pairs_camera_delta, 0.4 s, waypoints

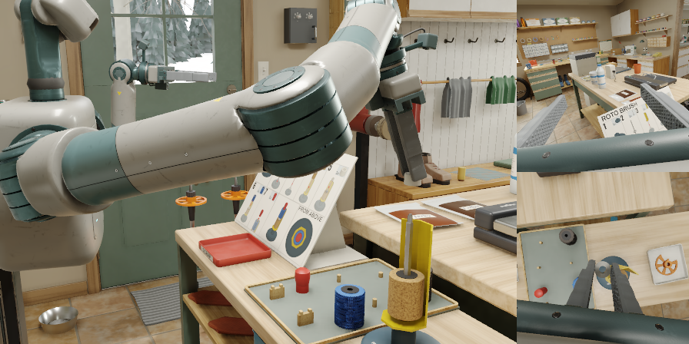R 259 -3 876, 32 91 26, 15 22 -96, 27. L -147 -281 1548, 100 7 -6, -8 20 -98, 128. Base. Camera 511, -1 -97 -22

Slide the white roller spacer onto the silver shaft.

R: position x=-18 y=+28 z=-55 rotation rx=-0.5 ry=-14.7 rz=-3.1 grip=-10 | L: position x=+0 y=+0 z=+0 rotation rx=+0.1 ry=-0.1 rz=+0.0 | base forward=+0 left=+0 turn_left=+0.0
